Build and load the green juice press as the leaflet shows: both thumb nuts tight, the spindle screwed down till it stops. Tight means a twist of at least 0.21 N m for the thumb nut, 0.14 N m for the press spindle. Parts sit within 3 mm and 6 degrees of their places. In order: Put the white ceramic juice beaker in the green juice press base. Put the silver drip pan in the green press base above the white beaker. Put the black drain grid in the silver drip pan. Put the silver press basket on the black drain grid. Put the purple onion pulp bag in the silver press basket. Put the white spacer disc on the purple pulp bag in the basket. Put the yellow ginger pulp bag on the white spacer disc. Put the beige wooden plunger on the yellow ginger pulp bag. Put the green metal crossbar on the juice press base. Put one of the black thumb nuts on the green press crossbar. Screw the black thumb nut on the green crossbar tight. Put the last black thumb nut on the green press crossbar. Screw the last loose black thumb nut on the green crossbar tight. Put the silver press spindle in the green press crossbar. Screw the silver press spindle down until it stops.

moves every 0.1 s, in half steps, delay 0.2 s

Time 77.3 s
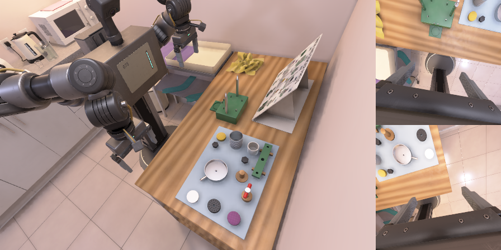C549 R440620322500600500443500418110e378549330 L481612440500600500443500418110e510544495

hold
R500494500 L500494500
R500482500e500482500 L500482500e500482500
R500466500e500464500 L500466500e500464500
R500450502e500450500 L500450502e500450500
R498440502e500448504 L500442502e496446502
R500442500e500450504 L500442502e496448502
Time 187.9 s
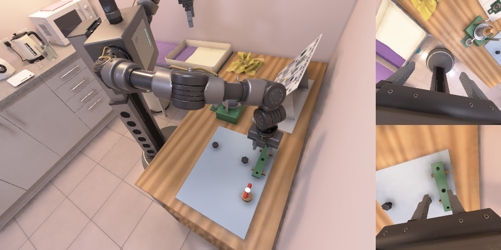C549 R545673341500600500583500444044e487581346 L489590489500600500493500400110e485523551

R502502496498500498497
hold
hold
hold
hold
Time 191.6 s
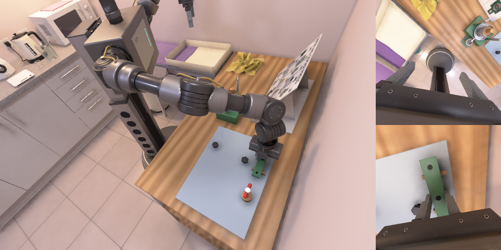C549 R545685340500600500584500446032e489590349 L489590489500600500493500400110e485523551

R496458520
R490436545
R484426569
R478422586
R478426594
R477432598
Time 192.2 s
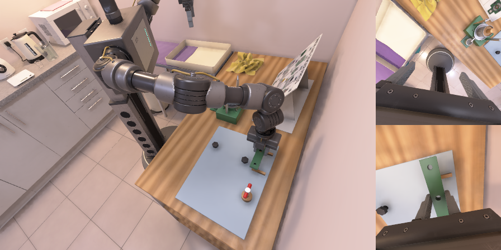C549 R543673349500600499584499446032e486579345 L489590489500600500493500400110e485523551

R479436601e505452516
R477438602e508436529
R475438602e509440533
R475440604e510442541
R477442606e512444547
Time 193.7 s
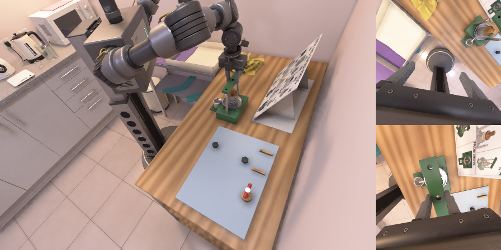C549 R527638421500600500584500445032e493551374 L489590489500600500493500400110e485523551

hold
hold
hold
hold
hold
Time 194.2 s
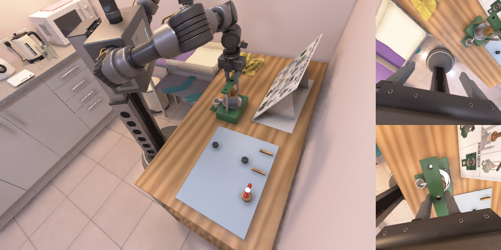C549 R527641422500600500584500445032e493552374 L489590489500600500493500400110e485523551

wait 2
R498500500
R500506500
R500510502
R500510502
R500510502
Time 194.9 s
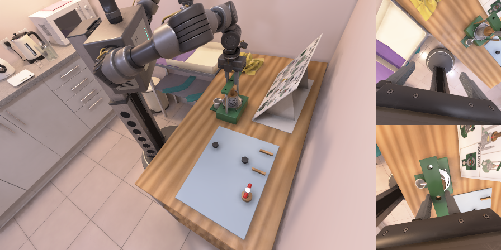C549 R527641422500600500584500445032e494553374 L489590489500600500493500400110e485523551

R500510500
R500510500
R498510500
R498510500
R500510500
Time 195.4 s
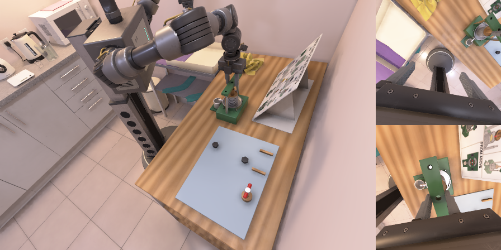C549 R527644422500600500584500445032e494555374 L489590489500600500493500400110e485523551

R500510500
R500510500
R498510500
R500510500
R500508500
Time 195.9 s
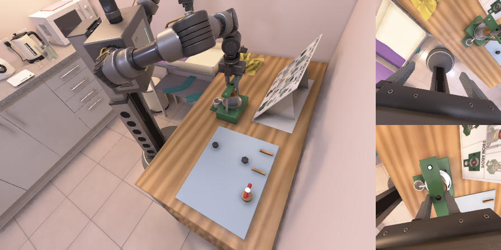C549 R527647422500600500584500445032e495557374 L489590489500600500493500400110e485523551

hold
R500498500
hold
hold
hold
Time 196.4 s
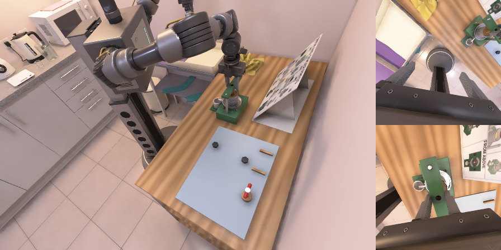C549 R527648422500600500584500445032e495557374 L489590489500600500493500400110e485523551

hold
hold
R500500500500500500514
R500500500500498500511
hold
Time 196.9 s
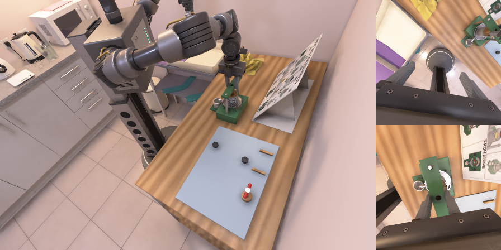C549 R527648422500600500584500445032e495557374 L489590489500600500493500400110e485523551

hold
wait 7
R500502500
hold
hold
hold
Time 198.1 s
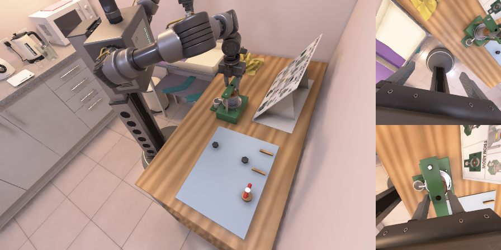C549 R527648422500600500584500446043e495557374 L489590489500600500493500400110e485523551

R498478498
R499458492500496500500
R501442466500480500500
R500446436500460502500
R500468406500444502500
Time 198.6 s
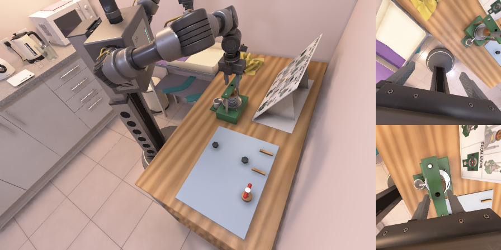C549 R527642420500600500587500450043e493553372 L489590489500600500493500400110e485523551

R499498392500434500500e464484431
R500524388500432500500
R502536390500432500500
R501544394500434500500
R501550396500434500500
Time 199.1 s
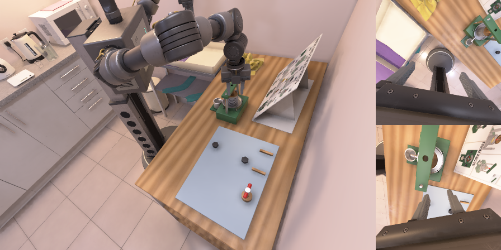C549 R527641395500600500600500500043e485550356 L489590489500600500493500400110e485523551

R499556398500436500500e477538442
R499558402500438500500e479552442
R499562402498438500500e479558444
R500562404500438500500e478556450
R500566404500440500500e478558454
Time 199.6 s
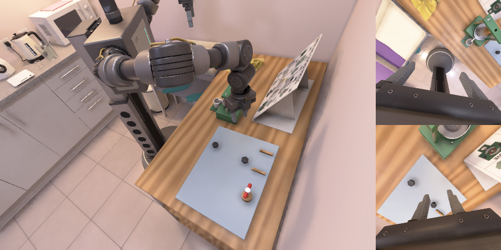C549 R527655370499600500586500552043e479561341 L489590489500600500493500400110e485523551

R502566406500442498500e480564458
R500564412498446498500
R501556422500450498500
R499542444500462500500e489528485
R501528462500474500500e493528489
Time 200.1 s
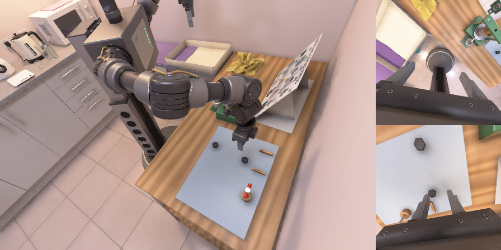C549 R527671348499600500552500585043e475574333 L489590489500600500493500400110e485523551

R500516480498486500500e495524492
R501506488e497518494
R500502496500498498500e496508496
hold
hold
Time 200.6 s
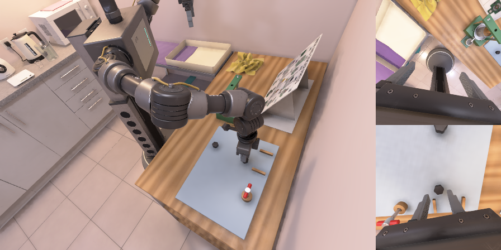C549 R527675342500600500541500591043e474579331 L489590489500600500493500400110e485523551

hold
hold
R502516502
R502532502
R502546500
R502546500
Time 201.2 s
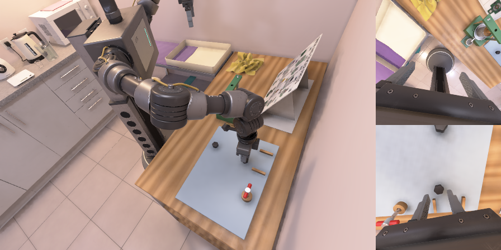C549 R528677342500600500541500591043e474580331 L489590489500600500493500400110e485523551

R500538500
R500526502
R500514500
R500508500
hold
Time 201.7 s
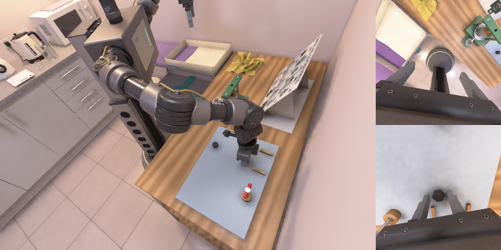C549 R528686342500600500541500591043e476585332 L489590489500600500493500400110e485523551

hold
R500500502500500500477
hold
hold
hold
hold
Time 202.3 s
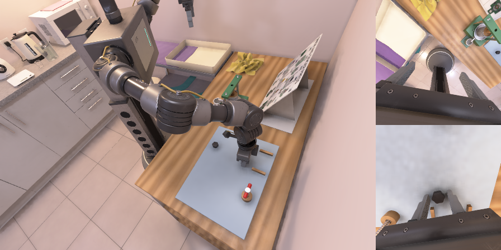C549 R528686342500600500541500591043e476586332 L489590489500600500493500400110e485523551

hold
hold
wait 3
R501480506500494500500
R502460518500484500500
R504442545500466500500
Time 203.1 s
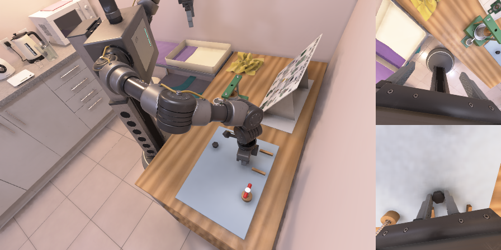C549 R528686342500600500541500591029e476585332 L489590489500600500493500400110e485523551

R504436569500450502500
R506432587500438500500
R508436593500434500500
R508442595500430500500
R508446593500430502500e532450551
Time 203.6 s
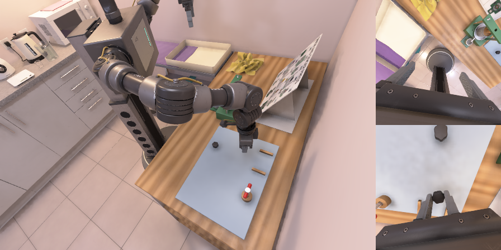C549 R529672356500600500505500600029e479574337 L489590489500600500493500400110e485523551

R508446595500430502500
R510448595500432500500
R508450595500430500500
R508450595500430500500
R508452595502430502500
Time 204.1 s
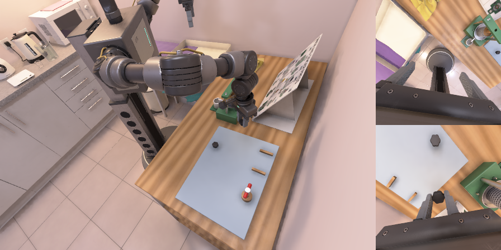C549 R531659379500600499448501586029e486563349 L489590489500600500493500400110e485523551

R510454595502430502500
R510456595500430500500
R508456595500432500500
R508458595500432500500e513460577
R508460593502432500500e511460581
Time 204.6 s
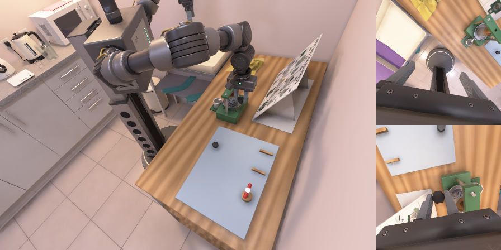C549 R534647403500600499409500541029e491554366 L489590489500600500493500400110e485523551

R508462593502430500500
R508466591500432500500
R508472587500436500500
R507480579500442500500
R505494559502456500500
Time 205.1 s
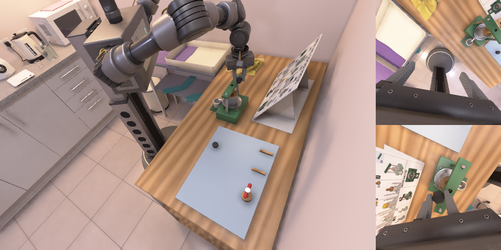C549 R536638426500600500401500484029e493546387 L489590489500600500493500400110e485523551

R503504536500472500500
R501508514500488500500
R500508504
hold
R500502500
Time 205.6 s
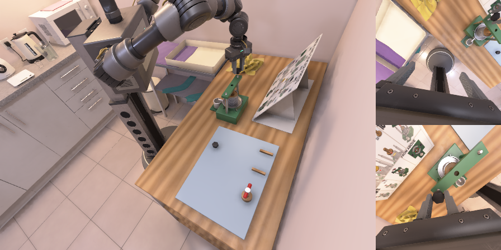C549 R537637436500600499409499458029e494546395 L489590489500600500493500400110e485523551

hold
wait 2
R500502500
R500506500
R500510500
R500512500
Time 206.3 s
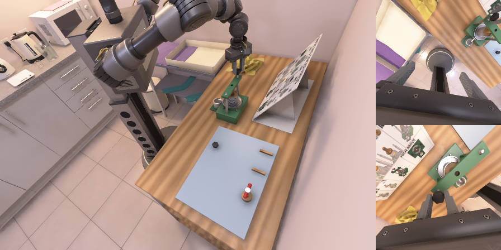C549 R537638436500600500409500458029e494546395 L489590489500600500493500400110e485523551

R500512500
R498510500
R498510500
R500510500
R500508500
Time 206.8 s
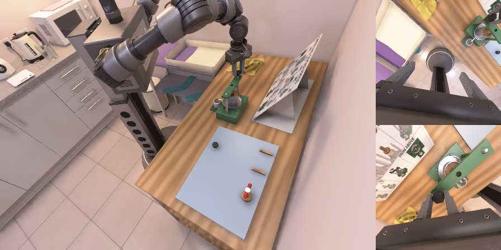C549 R537641436500600500409499458029e495548395 L489590489500600500493500400110e485523551

R500500500
hold
hold
hold
hold
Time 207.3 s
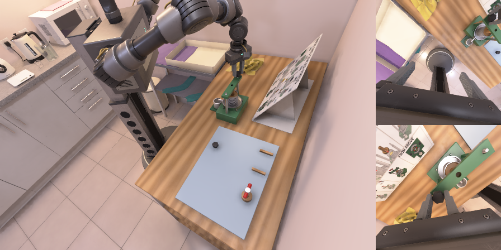C549 R537641436500600500409500458029e495548395 L489590489500600500493500400110e485523551

hold
R500500500500544500500
R500500500500590500500
R500500500500618500500
R500500500500620498500
R502500500500622498500
